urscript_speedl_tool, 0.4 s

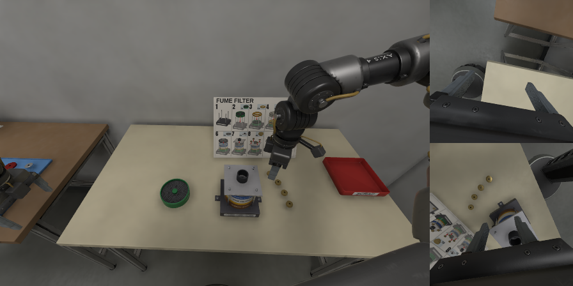R 190 443 341, 0 100 0, -38 1 -93, 56. L -563 507 244, 0 100 0, 5 0 100, 110. Base. Camera 1520, 0 69 72, 100 0 0

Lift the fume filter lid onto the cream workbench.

speedl(in_tool([-0.172, 0.036, 0.014, 0.00, 0.00, -0.65]), a=5) # right
rq_move(126) # right
speedl(in_tool([0.000, 0.000, 0.000, 0.00, 0.00, 0.00]), a=5) # left
rq_move(0) # left
set_base([0.000, 0.000, 0.000])
